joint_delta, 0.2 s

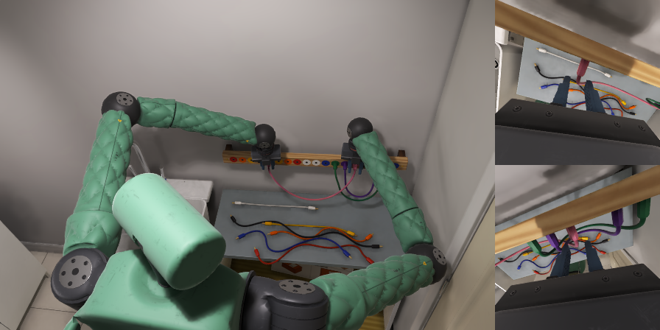R joints 47 40 -40 88 57 -106 32, 853 -363 286, -3 0 -100, -5 -100 0, 28. L joints 100 17 -123 92 -93 59 -93, 830 -24 288, 18 3 -98, 19 -98 1, 28. Torso joints 922. Camera -262 -316 1534, 64 22 -73, 22 -97 -11

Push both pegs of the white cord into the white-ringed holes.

R500500501501500499503500 L501501500504498499502500
